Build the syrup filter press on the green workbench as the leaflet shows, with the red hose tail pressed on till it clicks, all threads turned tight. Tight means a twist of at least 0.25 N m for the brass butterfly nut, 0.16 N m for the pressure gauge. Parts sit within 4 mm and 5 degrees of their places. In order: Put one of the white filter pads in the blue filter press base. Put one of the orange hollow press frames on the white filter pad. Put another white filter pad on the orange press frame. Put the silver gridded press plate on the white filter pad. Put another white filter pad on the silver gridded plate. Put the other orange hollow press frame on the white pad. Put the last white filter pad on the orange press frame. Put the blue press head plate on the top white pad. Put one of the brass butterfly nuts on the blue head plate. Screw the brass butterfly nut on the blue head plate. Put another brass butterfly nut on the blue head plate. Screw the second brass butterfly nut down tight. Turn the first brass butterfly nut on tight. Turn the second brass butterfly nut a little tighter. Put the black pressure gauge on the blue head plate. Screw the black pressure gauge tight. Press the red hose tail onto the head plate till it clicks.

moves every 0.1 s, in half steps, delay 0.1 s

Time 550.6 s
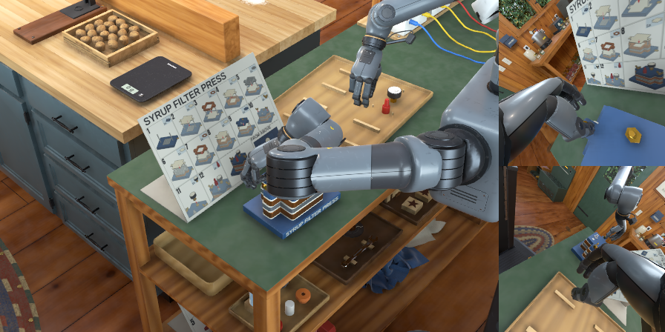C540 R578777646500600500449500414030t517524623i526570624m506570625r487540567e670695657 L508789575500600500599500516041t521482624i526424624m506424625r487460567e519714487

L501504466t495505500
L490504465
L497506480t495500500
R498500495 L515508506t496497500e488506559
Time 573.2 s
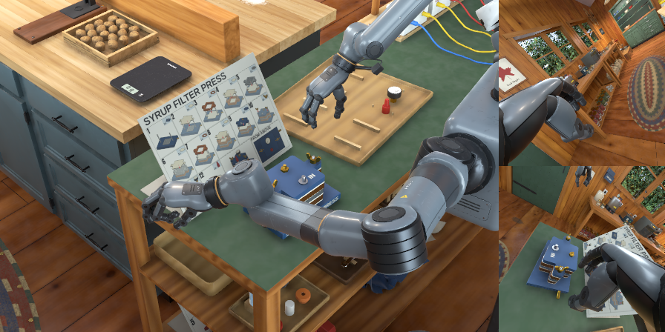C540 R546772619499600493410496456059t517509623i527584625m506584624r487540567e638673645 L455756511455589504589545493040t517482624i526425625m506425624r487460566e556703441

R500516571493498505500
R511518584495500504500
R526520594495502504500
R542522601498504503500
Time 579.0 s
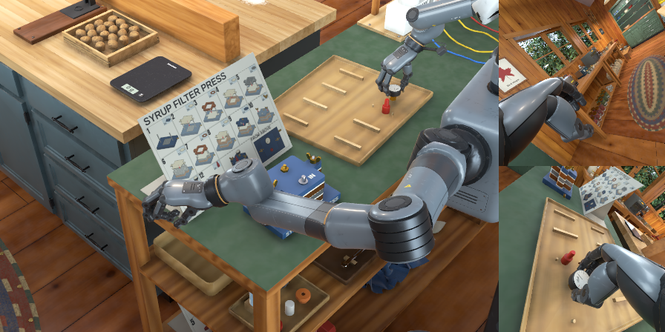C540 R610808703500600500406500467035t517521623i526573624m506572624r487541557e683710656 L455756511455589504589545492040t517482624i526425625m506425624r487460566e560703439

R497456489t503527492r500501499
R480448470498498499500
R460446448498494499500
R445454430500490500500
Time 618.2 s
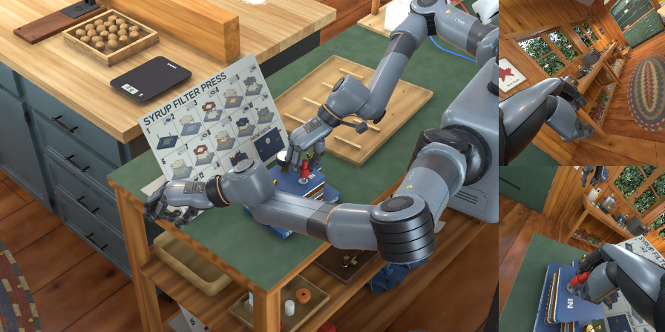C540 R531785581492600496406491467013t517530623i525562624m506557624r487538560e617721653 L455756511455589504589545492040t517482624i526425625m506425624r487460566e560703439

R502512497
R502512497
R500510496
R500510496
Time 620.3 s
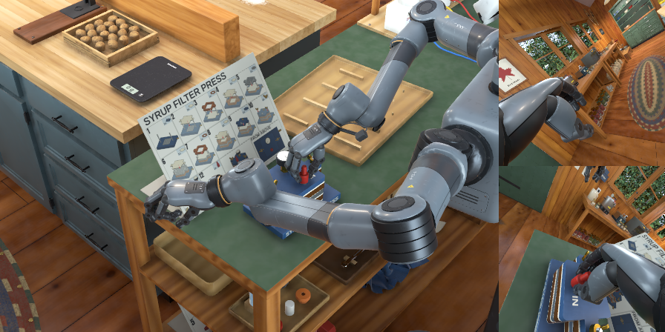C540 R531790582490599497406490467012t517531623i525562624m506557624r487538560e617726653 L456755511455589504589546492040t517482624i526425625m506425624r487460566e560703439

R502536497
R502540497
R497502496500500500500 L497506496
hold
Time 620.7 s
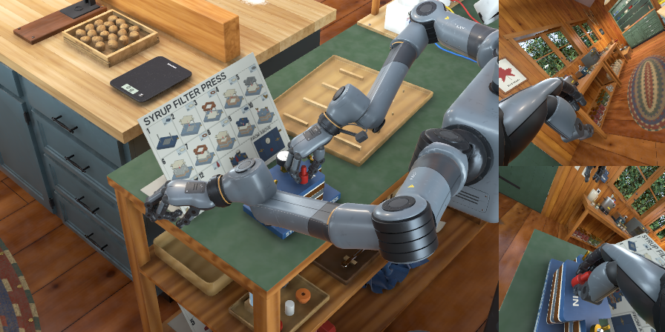C540 R531790582490599497406489466013t516530623i525562624m506557624r487538560e617726653 L456756511455589504589546492040t517482624i526425625m506425624r487460566e560703439

hold
Rm500488494
hold
hold
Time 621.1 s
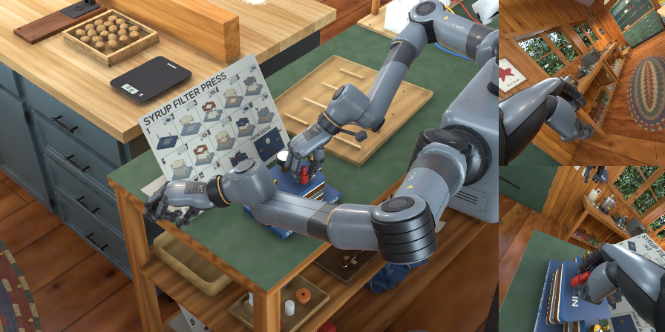C540 R531790582490599496406489466013t516529623i525561624m506556624r487538560e617726653 L456756511455589504589545492040t517482624i526425625m506425624r487460566e560703438

R499502497
R499500497
R499496497
R499494497
R502500497 L502502497
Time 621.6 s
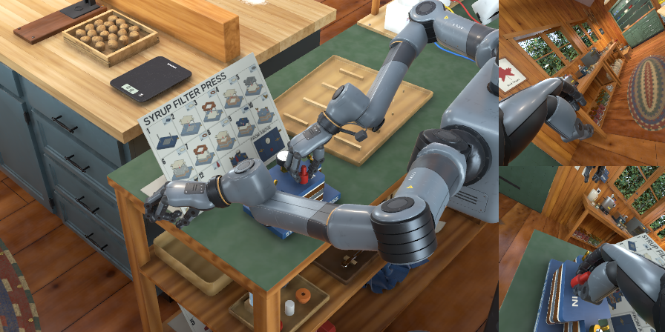C540 R531790582490599496406490466013t517529623i525562624m506556624r487538560e617726653 L456756511455589504589545493040t517482624i526425625m506425624r487460566e560703438

hold
R500500496
hold
L500504496
hold
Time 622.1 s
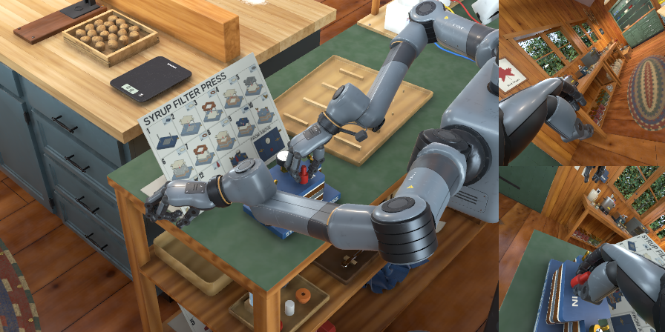C540 R531790582490599496406489466013t517529623i525562624m506556624r487538560e618726653 L456756511455589504589545492040t517482624i526425625m506425624r487460566e561703438

Rt503526491i499486495m500489495
R499500497t501512497i499494498m500495498
Rt500499500i500501500m500501500
hold
Rt500499500i500502500m500502500
Rt500499500i500502500m500502500
Rt500497500i500504500m500504500
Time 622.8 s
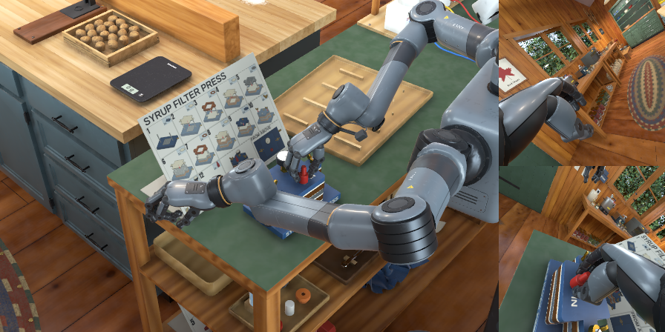C540 R531789582490599496406489466018t517526624i525564625m506559625r487538560e618726653 L456756511455589504589545492040t517482624i526425625m506425624r487460566e561703438

Rt500491500i501509500m500513500r500501503
Rt500490500i501510500m500515500r500501504
Rt500494500r500501504
Rm500506500r500502504
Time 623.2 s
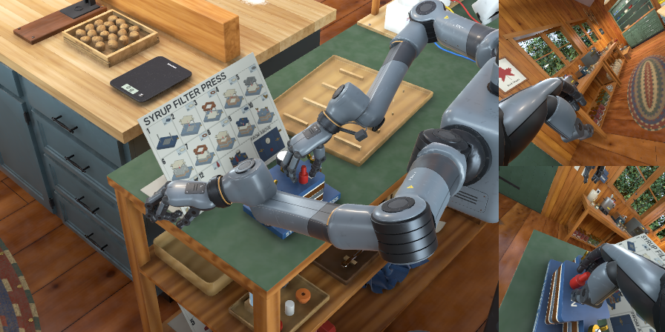C540 R531789582490599496406489466039t517518624i526574625m506573625r487538563e618726653 L456756511455589504589545492040t517482624i526425625m506425624r487460566e561703438

Rt500501500
Rr500501502
R500492496
R500474496r500500501
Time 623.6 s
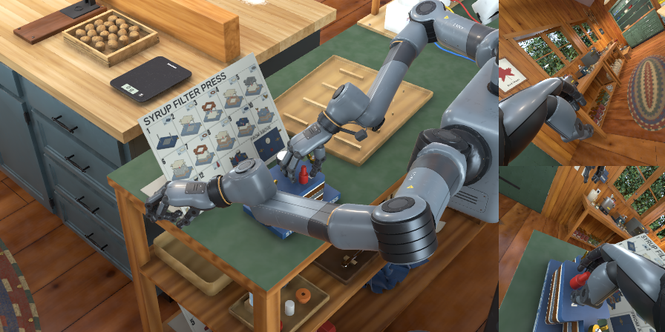C540 R531788582490599496406489466040t517519624i526575625m506575625r487540566e618726654 L456756511455589504589545492040t517482624i526425625m506425624r487460566e561703438

R502450497
R505430496
R516418495501500507500
R534414496499500518500e575458530
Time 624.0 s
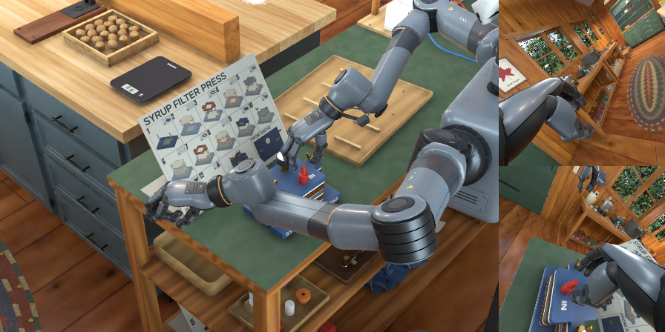C540 R532774582487599496407487466040t517519624i526575625m506575625r487540567e620717655 L456756511455589504589545493040t517482624i526425625m506425624r487460566e561703438

R549426498498500524500e594480536
R556442499499500527500e601502533
R546462496501500523500e587468521
R531482494500500516500e569420504
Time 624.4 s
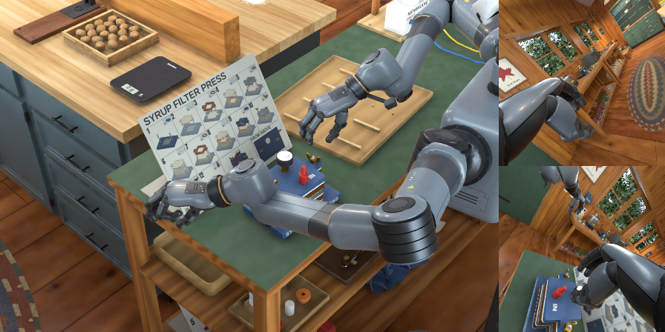C540 R543759583468595495411468467040t517519624i526575625m506575625r487540567e634712660 L457755511455589504589545492040t517482624i526425625m506425624r487460566e561703438

R515494494e556426499
R505500496499500502500e546470503
R500504496500500500500
hold
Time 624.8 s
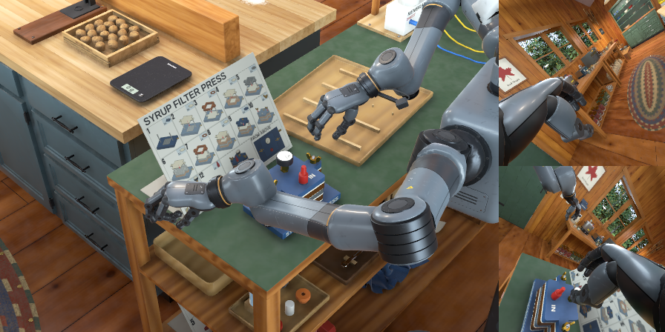C540 R545758583464593495412465467040t517519624i526575625m506575625r487540567e636702659 L456756511455589504589545493040t517482624i526425625m506425624r487460566e561703438

hold
hold
hold
R496502491
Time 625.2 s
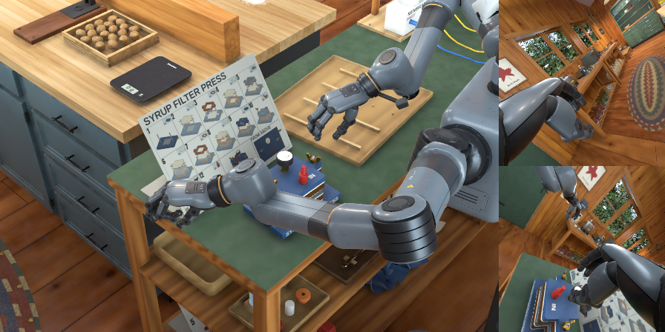C540 R545758583464593495412465467040t517519624i526575625m506575625r487540567e636702659 L456756511455589504589545492040t517482624i526425625m506425624r487460566e561703438

hold
hold
hold
hold
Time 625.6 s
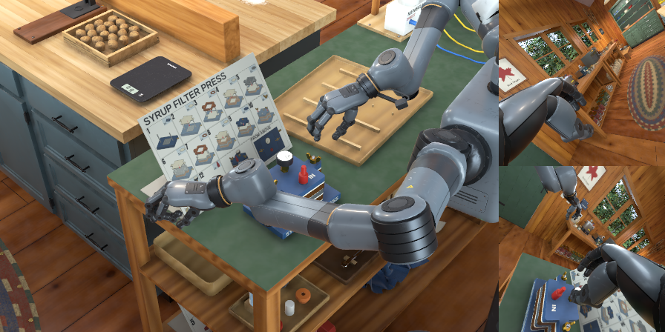C540 R545758582464593495412465467040t517519624i526575625m506575625r487540567e636702659 L456756511455589504589545492040t517482624i526425625m506425624r487460566e561703438

hold
hold
hold
hold
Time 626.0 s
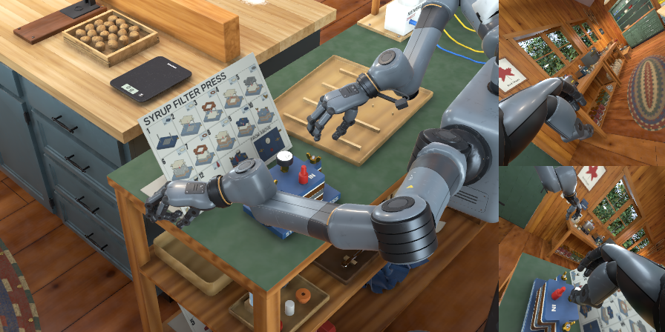C540 R545758582464593495412465467040t517519624i526575625m506575625r487540567e636702659 L456756511455589504589545492040t517482624i526425625m506425624r487460566e561703438

hold
hold
hold
hold
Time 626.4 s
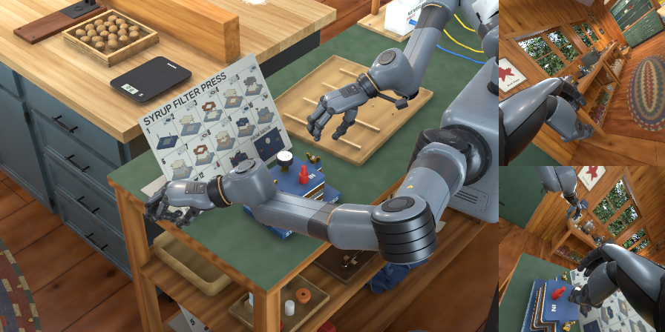C540 R545758582464593495412465467040t517519624i526575625m506575625r487540567e636702659 L456756511455589504589545492040t517482624i526425625m506425624r487460566e561703438

done
